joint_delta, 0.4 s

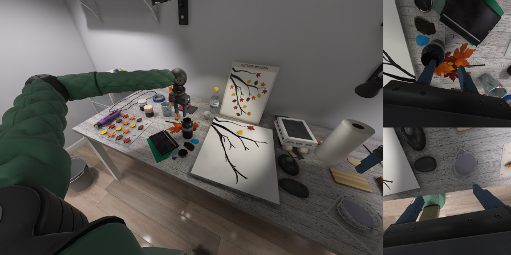R joints 127 83 -118 133 98 -93 49, 523 -424 1040, 0 0 -100, 0 -100 0, 110. L joints 90 59 -92 110 89 -87 -143, 729 324 941, 0 0 -100, 24 97 0, 50. Torso joints 628. Base. Head 21 41. Camera 139 29 1396, 70 27 -66, 35 -93 0

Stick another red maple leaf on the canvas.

R500499500499500500500500 L502599493519497503453500
